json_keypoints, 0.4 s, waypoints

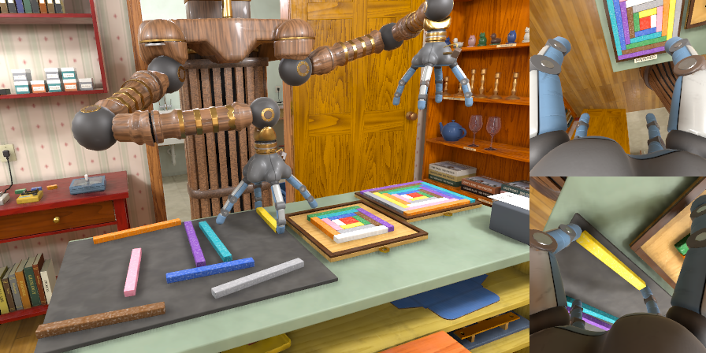R 538 -41 28, 0 0 -100, 100 0 0, 161, tips 0 -92 179, 137 0 164, 0 89 179, -137 0 165. L 465 553 297, 0 0 -100, 57 -82 0, 195, tips 0 110 179, 110 0 179, 0 -110 179, -110 0 179. Camera 1461 -349 418, -91 30 -27, 32 95 -4
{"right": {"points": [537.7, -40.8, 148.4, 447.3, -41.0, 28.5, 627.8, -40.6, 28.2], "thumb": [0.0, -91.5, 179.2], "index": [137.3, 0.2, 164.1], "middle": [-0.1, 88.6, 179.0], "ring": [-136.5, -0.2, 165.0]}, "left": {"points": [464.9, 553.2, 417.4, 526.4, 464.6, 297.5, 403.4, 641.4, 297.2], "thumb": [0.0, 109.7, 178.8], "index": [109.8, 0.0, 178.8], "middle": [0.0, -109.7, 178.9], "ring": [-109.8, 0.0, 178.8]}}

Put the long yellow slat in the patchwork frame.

{"right": {"points": [541.7, -38.0, 174.4, 458.7, -38.1, 54.4, 624.7, -37.7, 54.4], "thumb": [0.0, -87.4, 179.7], "index": [128.5, 0.2, 170.8], "middle": [-0.1, 82.2, 179.7], "ring": [-127.4, -0.2, 170.9]}, "left": {"points": [465.0, 553.3, 417.3, 526.4, 464.6, 297.5, 403.5, 641.5, 297.2]}}
